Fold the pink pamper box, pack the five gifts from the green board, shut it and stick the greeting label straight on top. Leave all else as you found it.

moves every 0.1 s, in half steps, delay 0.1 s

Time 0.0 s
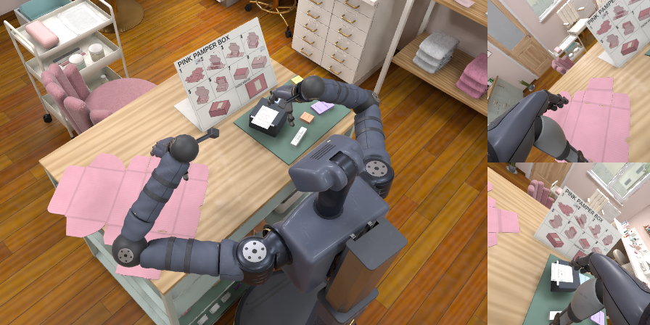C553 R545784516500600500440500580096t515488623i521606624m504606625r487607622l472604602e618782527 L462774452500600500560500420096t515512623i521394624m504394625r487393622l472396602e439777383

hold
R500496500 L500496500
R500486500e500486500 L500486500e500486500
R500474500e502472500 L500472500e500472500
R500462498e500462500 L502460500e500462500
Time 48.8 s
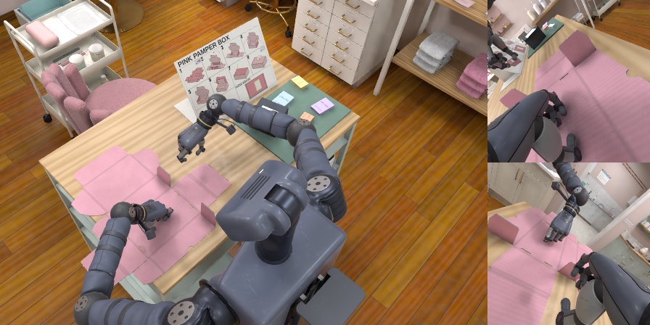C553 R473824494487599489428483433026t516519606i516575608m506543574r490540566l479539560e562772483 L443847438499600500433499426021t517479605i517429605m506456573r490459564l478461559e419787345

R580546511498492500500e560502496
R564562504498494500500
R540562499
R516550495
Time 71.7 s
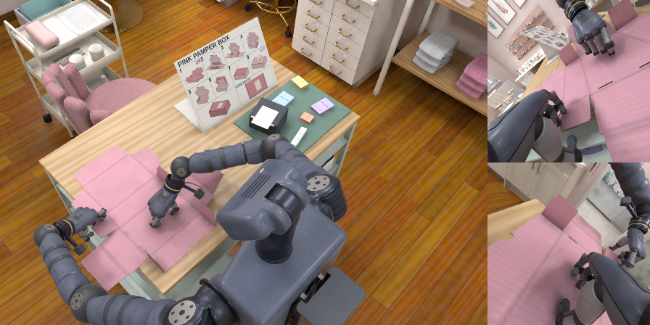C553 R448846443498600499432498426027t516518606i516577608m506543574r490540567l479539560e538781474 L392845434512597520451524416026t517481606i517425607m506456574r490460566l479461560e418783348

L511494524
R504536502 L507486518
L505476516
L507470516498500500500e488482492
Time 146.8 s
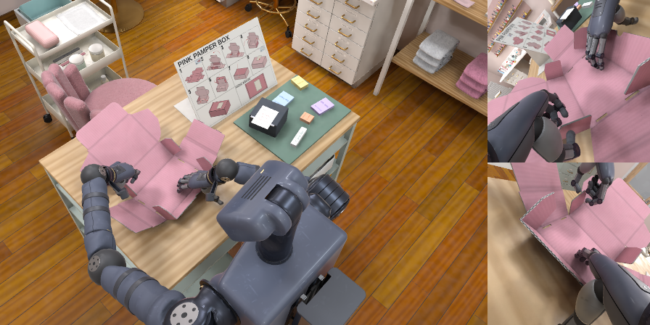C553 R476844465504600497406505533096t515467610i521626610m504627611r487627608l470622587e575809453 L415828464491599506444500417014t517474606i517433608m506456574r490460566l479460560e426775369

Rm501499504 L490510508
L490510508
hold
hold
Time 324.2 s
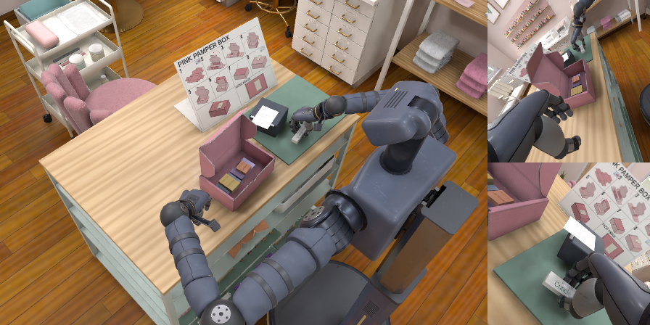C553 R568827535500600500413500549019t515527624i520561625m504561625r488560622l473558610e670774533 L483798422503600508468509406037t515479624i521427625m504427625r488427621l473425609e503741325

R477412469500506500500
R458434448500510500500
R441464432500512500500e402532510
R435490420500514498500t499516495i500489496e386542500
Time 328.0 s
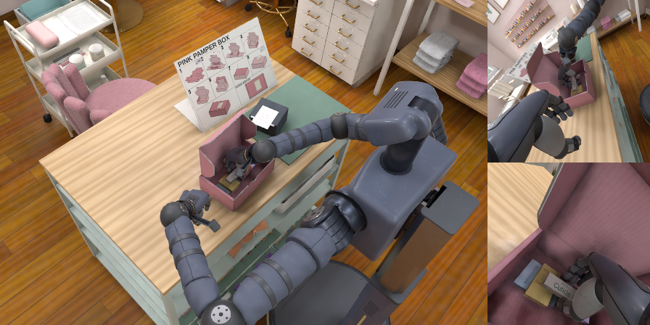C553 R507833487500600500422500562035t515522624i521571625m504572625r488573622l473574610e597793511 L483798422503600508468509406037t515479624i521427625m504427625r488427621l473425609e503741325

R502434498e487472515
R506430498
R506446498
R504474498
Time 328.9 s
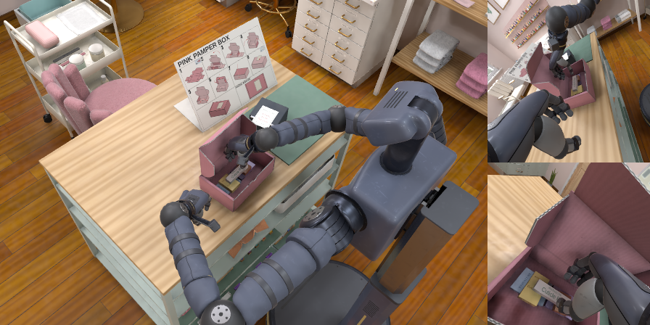C553 R509816486500600500422500562035t515521624i521572625m504572625r488573622l473574610e595788514 L482798422504600508469509405037t515479624i521427625m504427625r488427621l473425609e502742326

R588468509m500507500r500506500 L489506530505476476500i500494500l500494500
R587478537e568500548 L489506530505476476500
R584486557e580494553 L489506530505476476500
R580492565e588492551 L489508528505476476500
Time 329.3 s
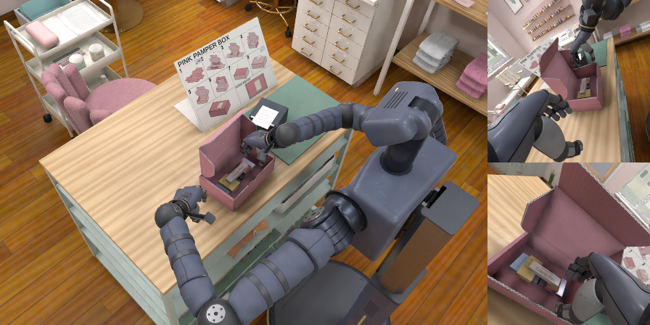C553 R525810488499600500422500562051t515514624i521580625m504580625r488581622l473583610e605788521 L481799428518597514487516402051t515486624i521420625m504420625r488420622l472418609e500747328

R575492569496500502500 L489508528505476476500
R569492572492500504500 L491508528505476476500
R551494570484500511500 L491508528505476476500
R526494565477500519500 L489508528505476476500
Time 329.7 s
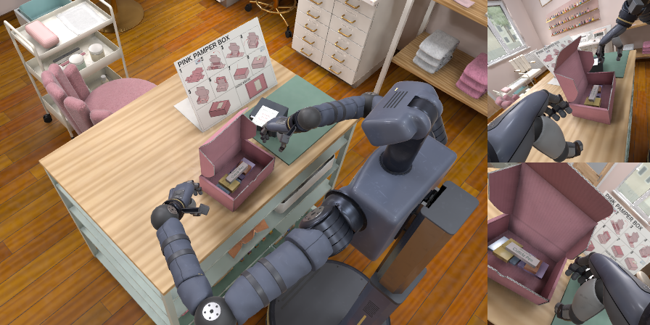C553 R543808505496600496422500562052t515514624i521580625m504580625r488581622l473583610e633786532 L479801436535591523511521403052t515487624i521420625m504420625r488420622l472417609e498754332

R508496556473500521500 L489508526505476476500
R496496546473500521500 L489508526505476478500
R485498539473500521500 L489508526505476478500
R481500533473502523500 L491510528505476476500
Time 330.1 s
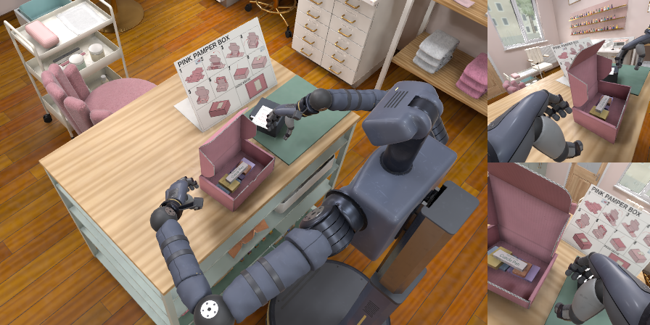C553 R544807514483596478421500562052t515514624i521580625m504580625r488581622l473583610e645785533 L477802441545583533530521407052t515487624i521420625m504420625r488420622l472417609e497757333

R479500531473502523500e530502495 L491510528505476476500
R479500529473500523500 L491508528505476476500
R477500529473500523500 L491508526505476476500
R477502527473500521500 L491510526507476476500e496508508
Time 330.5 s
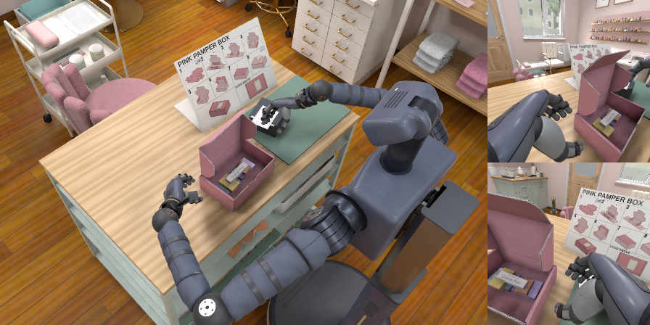C553 R538807521466583456421500562052t515514624i521580625m504580625r488581622l473583610e653787531 L475804449553571546553515416052t515487624i521420625m504420625r488420622l472417609e496762337

R475502525473500523500 L491510526505476478500e496510510
R475502525473500523500 L491508526505476478500e496512510
R475502527473502521500 L493508528505476476500
R475504525473502521500 L493508526505476476500
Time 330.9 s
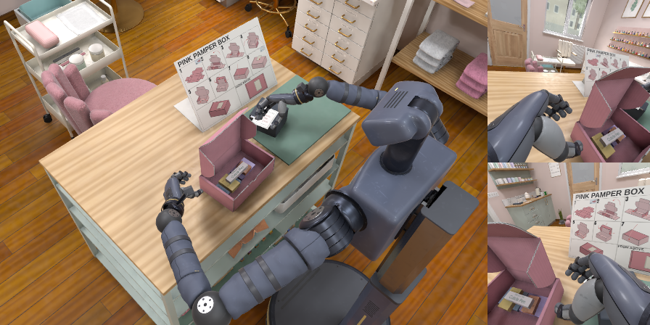C553 R532806526455568442421500562052t515514624i521580625m504580625r488581622l473583610e653789530 L473805455555560558567509426052t515487624i521420625m504420625r488420622l472417609e496764338

R481502519479500517500 L495506520503482482500
R486500513486500513500 L497504514504488488500
R494500506492502506500
L500502500500498498500
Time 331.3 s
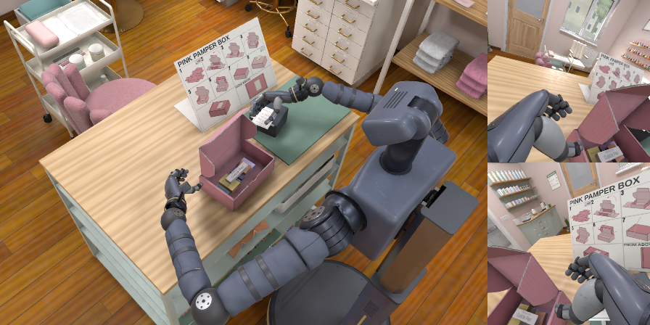C553 R528806530447551433421500562052t515514624i521580625m504580625r488581622l473583610e650793527 L472806460555550567577500437052t515487624i521420625m504420625r488420622l472417609e495766340

L500500500
hold
hold
Le506510498
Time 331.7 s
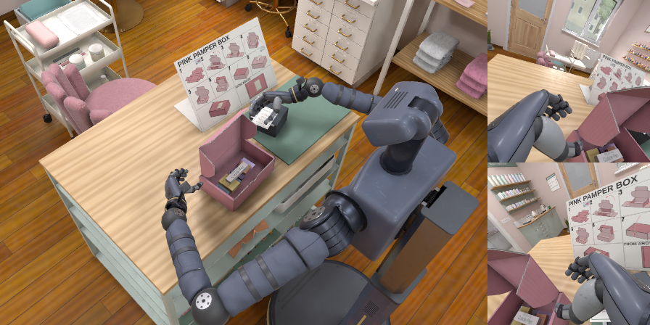C553 R527806530446550432422500563052t515514624i521580625m504580625r488581622l473583610e649794527 L472806460554550568578500437052t515487624i521420625m504420625r488420622l472417609e495766341

Le510522498
R500500500 Le514530497
Le516536499
Le516538501
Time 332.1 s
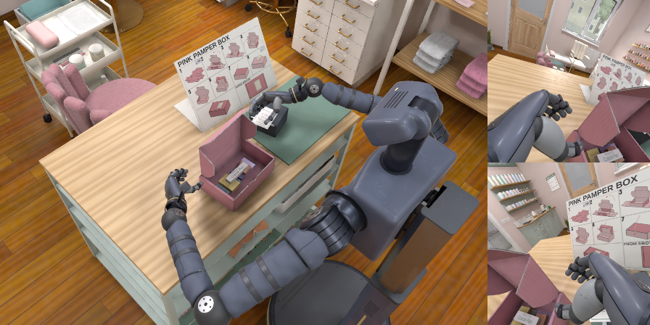C553 R527806530446550432422500563052t515514624i521580625m504580625r488581622l473583610e649794527 L472806460554550568578500437052t515487624i521420625m504420625r488420622l472417609e497770340

Le518540501
Le520544505
Le522548509
Le526552513
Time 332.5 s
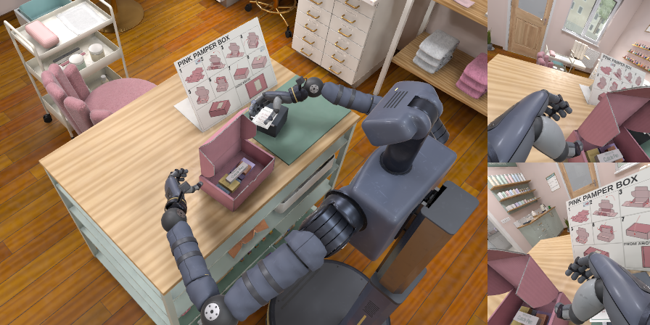C553 R527806530446550432422500563052t515514624i521580625m504580625r488581622l473583610e649794527 L471806460554550568578500437052t515487624i521420625m504420625r488420622l472417609e501779341

R492502494t500495500i500504500m500504500r500504500l500504500 L504502510e527556521
R467508483500498500500 L509508530500498500500e515546531
R449510472 L516510547e501530536
R451508464t500499500 L524508551
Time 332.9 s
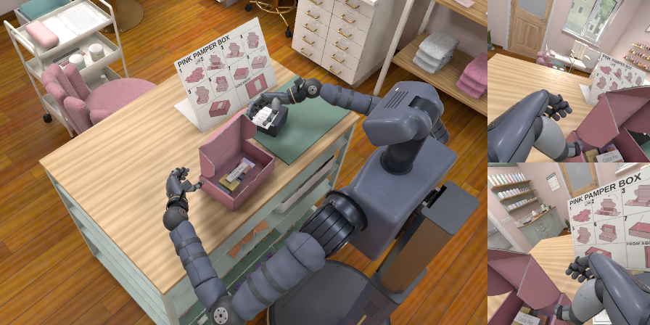C553 R523807528447550432421500562059t515510624i521584625m504584625r488584622l472587610e644795526 L473807464554550568579500438052t515487624i521420625m504420625r488420622l472417609e505791348

R463506461 L528504545
R477500465500502500500 L529500531500496500500
R487498470500504500500 L527498521500494500500
R487500476500508502500 L523500519500494500500
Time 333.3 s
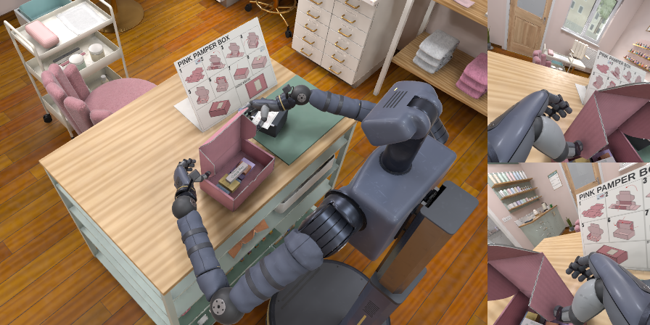C553 R515808520446550432422501562060t515509624i521584625m504584625r488584622l473587610e639797524 L479808473553550569580499439052t515487624i521420625m504420625r488420622l472417609e505793352

R489502486 L511500514500494500500
R502500504500498500500e502490508 L496500496500502500500
R521498529502494500500 L477498473500508500500
R544494558500494500500 L454494444
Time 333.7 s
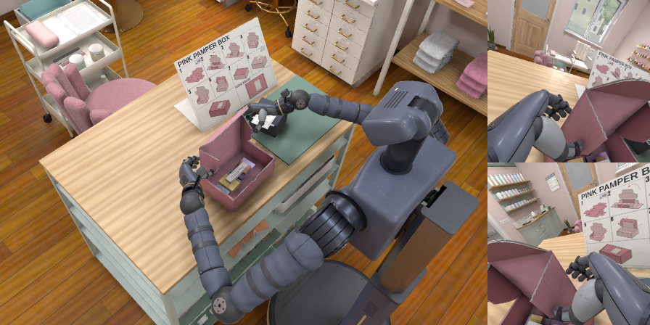C553 R514808518445550433423500564060t515509624i521584625m504584625r488584622l473587610e639797524 L480808474552550570580499441052t515487624i521420625m504420625r488420622l472417609e505794352

R548482564504492498500 L442500434500502500500
R528462541514486493500 L438516456
R505446516522482489500 L439532484
R494442506523480485500 L440540504500502500500
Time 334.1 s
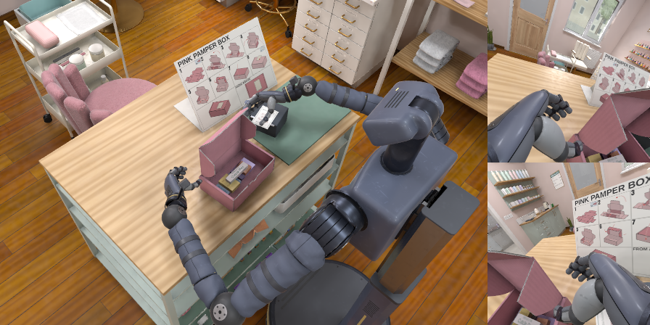C553 R523804529450554432419499558060t515509624i521584625m504584625r488585622l473587610e643791529 L469809463553550568579500439052t515487624i521420625m504420625r488420622l472417609e505791348

R492442504523478485500 L445542518
R494440506526478487500 L455540532500502500500
R494440504528480487500 L468538543500504502500
R490442504528486489500 L480538553500506502500
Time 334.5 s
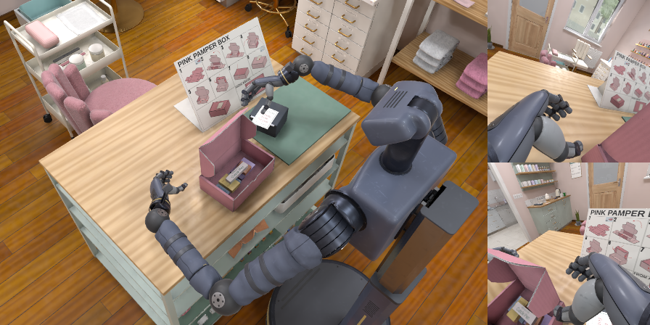C553 R522792530468571437410498544060t515509624i521584625m504584625r488585622l473587610e635781535 L457818467555549568578499437052t515487624i521420625m504420625r488420622l472417609e503796360

R486448505530490491500 L496538556500506500500
R482454505534496493500 L518532553498506500500
R480460503536500495500 L536526551498506502500
R480464501534502497500 L544520550500508502500
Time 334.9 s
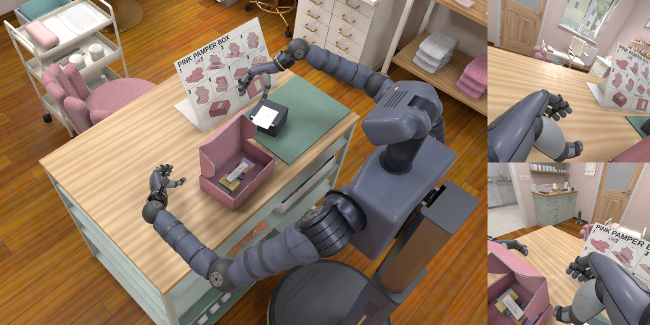C553 R519781532478586454407496536060t515509624i521584625m504584625r488585622l473587610e627770539 L456826478558549564574499433052t515487624i521420625m504420625r488420622l472417609e503799375

R478468503534506499500 L548520548500508500500
R476472503534508501500 L548518548500508500500
R474476501534508501500 L550514548500508500500e507508524
R472476497534510501500 L552508546500508500500
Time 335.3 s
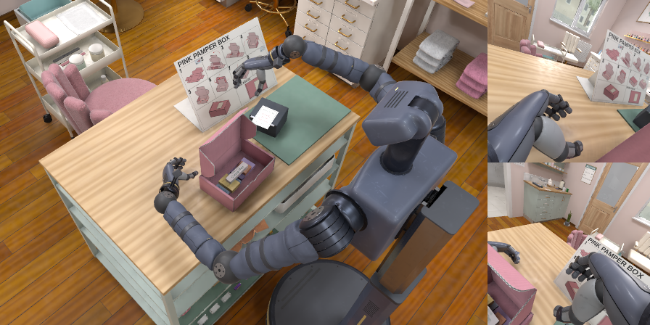C553 R514774534478595479408487538060t515509624i521584625m504584625r488585622l473587610e621763540 L466831489562550561570500428052t515487624i521420625m504420625r488420622l472417609e505801383

R465476485532510503500 L550504540500508500500
R453478470530508503500e450474488 L539502531
R444482452526506501500 L525500519500502500500
R440490434514504499500
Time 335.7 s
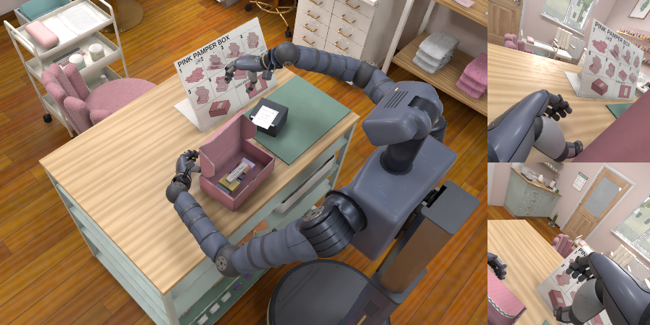C553 R504769531476597506411476539060t515509624i521584625m504584625r488585622l473587610e608757537 L477832499565550557566500425052t515487624i521420625m504420625r488420622l472417609e507803388

R439500422
R441502418
R451504418 L500500500
R465510413e449494464
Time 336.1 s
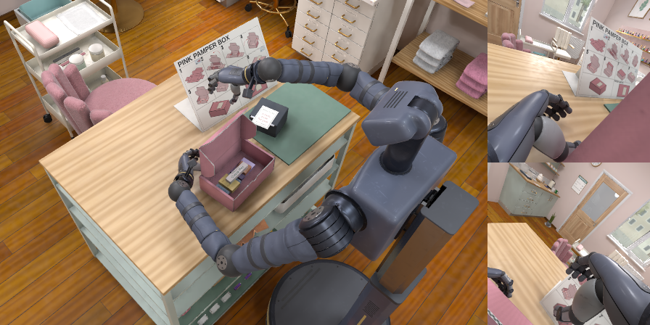C553 R491768514477597510412475539060t515509624i521584625m504584625r488585622l473587610e593756528 L478832499566550557566500425052t515487624i521420625m504420625r488420622l472417609e507803388

R485516420
R508516448
R521516473
R520512487
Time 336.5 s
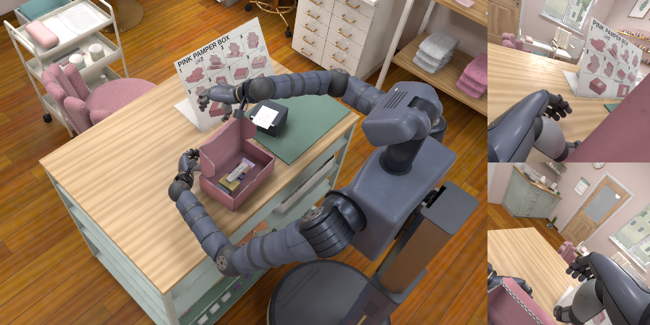C553 R489772499477597510412474540060t515509624i521584625m504584625r488585622l473587610e589757525 L478832499566550557566500425052t515487624i521420625m504420625r488420622l472417609e507803388

R523512485
R539516471
R554522456502500502500
R566534448502500504500t500499500
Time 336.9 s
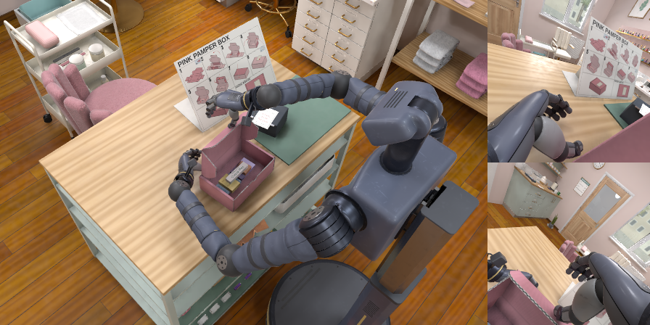C553 R497775494476597510412474540059t515510624i521584625m504584625r488585622l473587610e592761526 L478832499566550557566500425052t515487624i521420625m504420625r488420622l472417609e507803388

R570546445502500506500e526538507
R566558450504500510500e528542505
R556566456506500512500t500497500
R545566466506500510500
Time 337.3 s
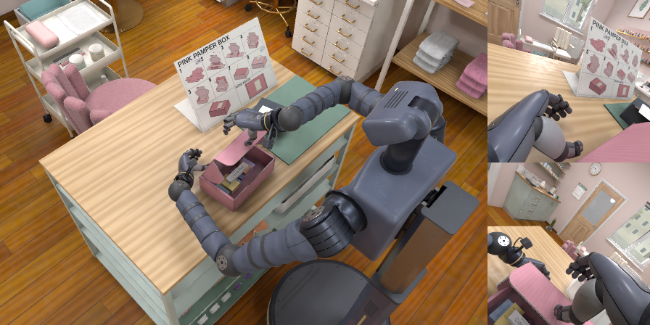C553 R511786483469594514414466539058t515511624i521584625m504584625r488585622l473587610e598771527 L478832499566550557566500425052t515487624i521420625m504420625r488420622l472417609e507803388

R531556477504500508500
R514530489t500497500
hold
R498502500500498500500
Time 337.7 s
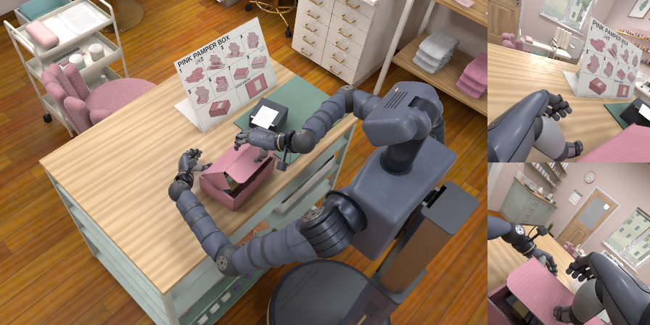C553 R516794479465592516416461538060t515509624i521584625m504584625r488585622l473587610e601777526 L478832499566550557566500425052t515487624i521420625m504420625r488420622l472417609e507803388

hold
hold
R502524500502500506500
R504546500504500512500
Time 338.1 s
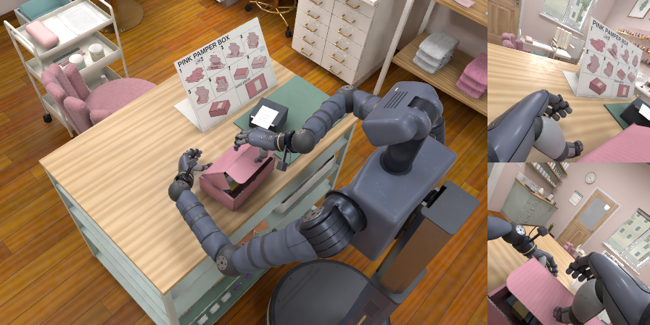C553 R516794479464592516416461537061t515508624i521584625m504584625r488585622l473587610e601777526 L478832499566550557566500425052t515487624i521420625m504420625r488420622l472417609e507803388

R502550502506500512500t500500501e522524497
R498542504504500510500t500502501
R494536506504500508500
R494534506504500508500t500504500
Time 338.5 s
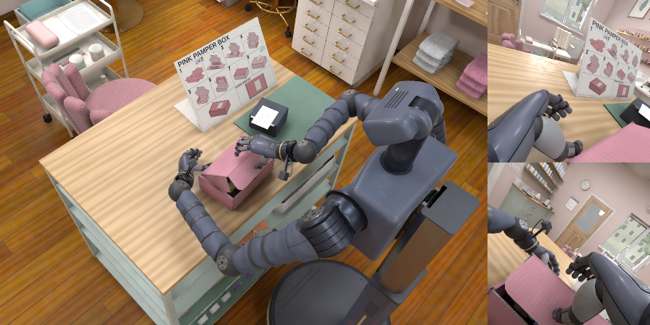C553 R517803479458589518419454536064t515505625i521584625m504584625r488585622l473587610e606782526 L478832499565550557566500425051t515486624i521420625m504420625r488420622l472417609e507803388

R494530506504500510500t500505500
R496526506504502510500t500506500
R498524504504502510500t500506500
R500524502504500510500t500506500 Lt500502500
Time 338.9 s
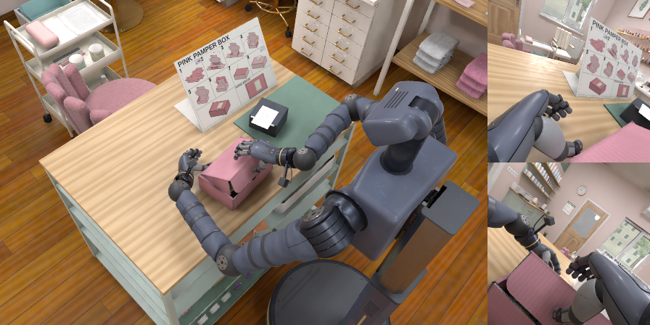C553 R516810479452585522422447535062t515507625i521584625m504584625r488585622l473587610e609787524 L478832499566550557566500424051t515486624i521420625m504420625r488420622l472417609e507803388

R500524500502500508500e510510498
R502526500502500506500t500505500e508508498
R502524500t500505500
R504522498500500500500 Lt500503500
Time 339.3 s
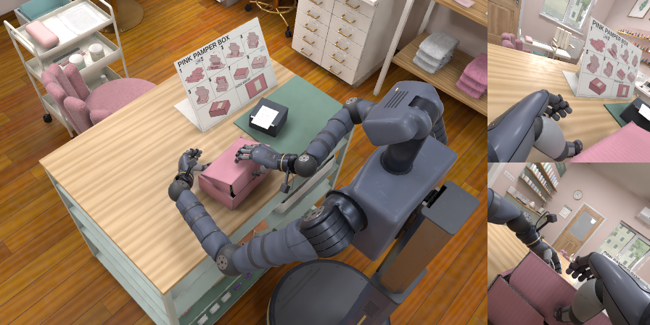C553 R516814479448583523425444534061t515508624i521584625m504584625r488585622l473587610e611788524 L478832499566550557566500424051t515486624i521420625m504420625r488420622l472417609e507803388

R506518502494500488500
R508512506489500476500
R508504502489500474500
R508502498491500478500t500499500
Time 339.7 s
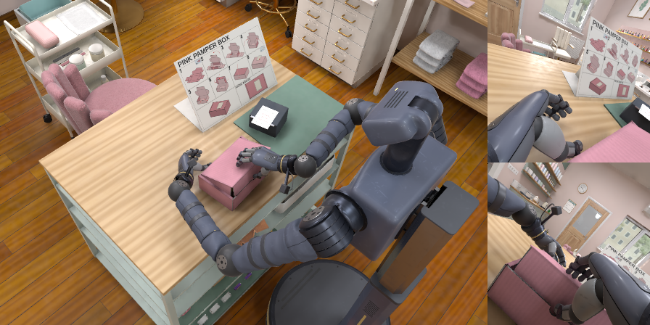C553 R518818479456588519420452536057t515512624i521585625m504584625r488585622l473587610e611789524 L478832499566550557565500424052t515486624i521420625m504420625r488420622l472417609e507803388

R508502496491500480500t500497500 Lt500502500
R508502494491500480500e484486503
R508502494491500480500t500497500i499497500m500498500e484486503 Lt501500500
R508502494491500480500m500497500e486490501 Lt500499500
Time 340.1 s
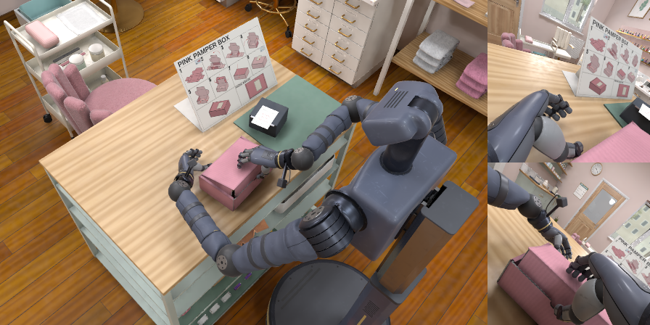C553 R521819478472595512413469539061t515510624i521586625m504587625r488585622l473587610e608785525 L478832499566550557566500425054t515488624i521420625m504420625r488420622l472417609e507803388

R508504494491500480500i500497500e486492497 Lt500498500
R506506494491500480500m501496500e486492497
R504504494491500482500
R504504496491500482500
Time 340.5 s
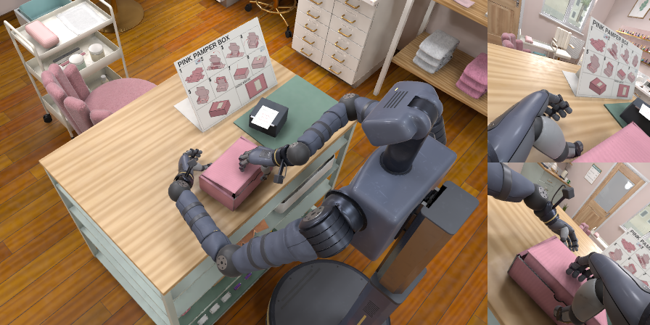C553 R522820476486599506410485540060t515509624i521583625m504586625r488585622l473587610e605784524 L478832499566550557566500425052t515487624i521420625m504420625r488420622l472417609e507803388

R504504498493500480500i500501500m500497500
R504504496491500480500
R504504496491500480500
R504506496491500480500
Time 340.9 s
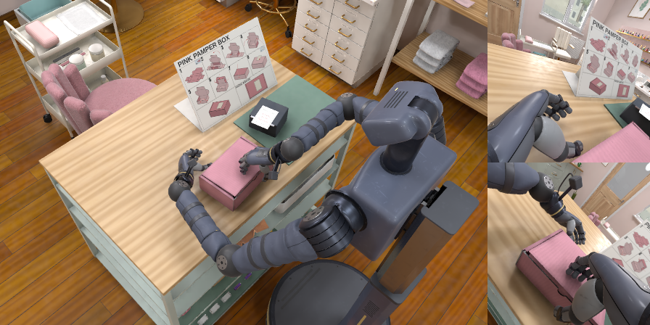C553 R524821475499600500409499541060t515509624i521584625m504584625r488585622l473587610e603783523 L478832499566550557566500425052t515487624i521420625m504420625r488420622l472417609e507803388

R502508498
R502508500498500496500
hold
Rm500500499
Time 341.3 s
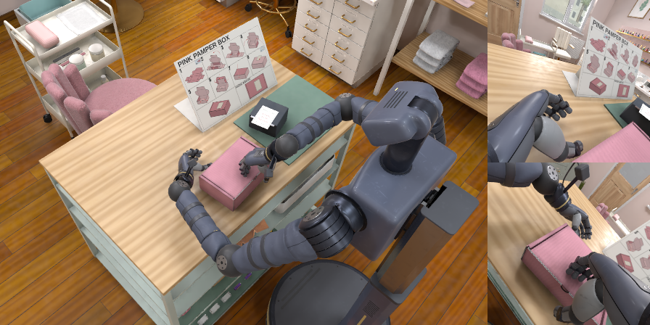C553 R525822475508600496409509540059t515509624i521584625m504583625r488585622l473587610e601782523 L478832499566550557566500425052t515487624i521420625m504420625r488420622l472417609e507803388

hold
Rm500501500
R500496500t500504500i500496500m500496501r500496500l500497500 L500492500t500496500i500504500m500504500r500505500l500503500
R500464502500500502500t500512500i500488500m500489501r500488500l500490500 L496454496t500495500i500505500l500504500
R502432504502498504500i500488500m500488500r500488500l500490499e491466514 L490416490498502502500t500495500i500505500m500504500r500505499l500504500
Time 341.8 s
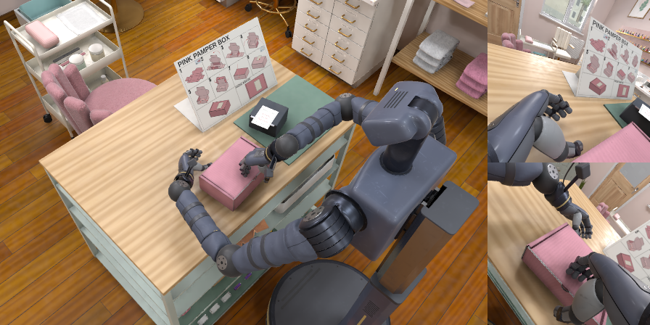C553 R525822475508600496409509540058t515510625i521583625m504582625r488584622l473586610e601782523 L478832499566550557566500425050t515486624i521421625m504421625r488420622l473418609e507803388

R509426518504494512500t500511500i500493500m500495500r500495500l500491499 L493410480494508510500t500496500i500505500m500504501r500504499l500504500
R513438530507488520500t500503500i500495500m500496500r500496500l500497500 L499424472489514518500i500502500m500500501l500504500
R517452537509486522500t500503500l500497500 L503448470485518523500t501486498i500507499m500503500
R517460539507486524500t501505499i500496500 L505466472483522525500t500497500i500502500
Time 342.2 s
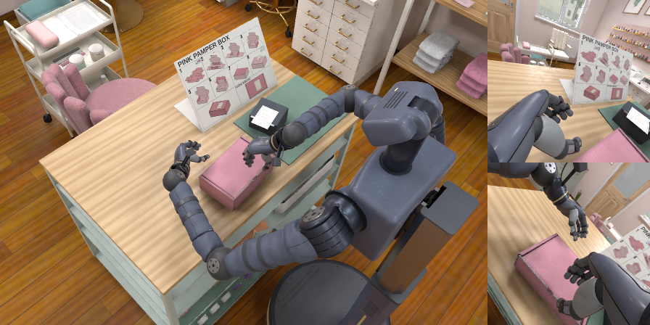C553 R526808478499600500407499536035t515522625i521572625m504572625r488573622l473574609e604776528 L477814495564557551562501421040t515481624i521427625m504426626r488426621l473424609e500796382

R517468539507486524500t500502500i500499500 L507478470483522525500t501489498i500507499m500506499
R517472537509486524500 L509480468485522525500t499506501i500497501m500501500
R513476528507490520500i500501500 L509482468483522525500i500497500m500499500
R509484520504494512500t500499500 L509482468483520525500t499507501
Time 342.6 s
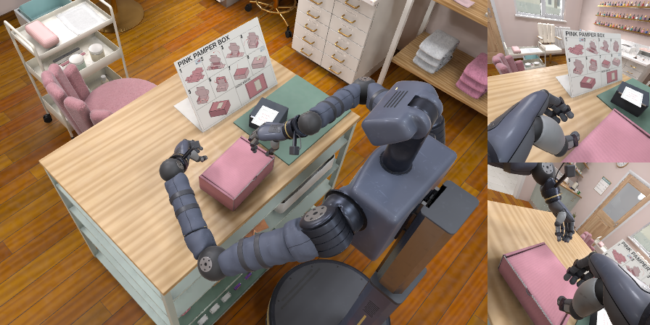C553 R529800487481598505405480525030t515525624i521569625m504570625r488571622l473573609e618774535 L478809487559574533548501412026t516472623i521432625m504430625r488427621l473425609e494788379

R504492510502496506500 L509484470483520525500
L507484470483522525500
L509484470483522525500
L509484468483520527500
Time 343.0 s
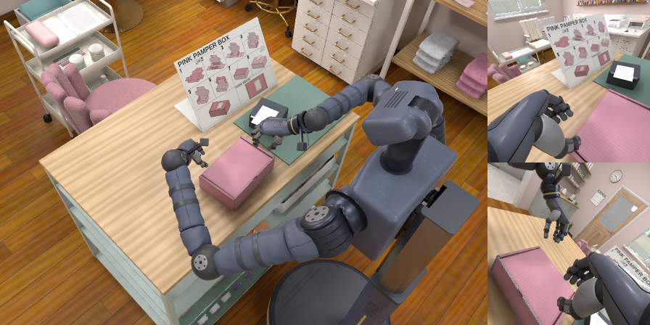C553 R530797490475597506406474521031t515524624i521570625m504570625r488571622l473573609e623773537 L479806479545589511532496405036t515479624i521428625m504427625r488427621l473425609e490781377

L511484468483522525500
L511482468483522525500
L511484470485520525500
L511484470485520525500
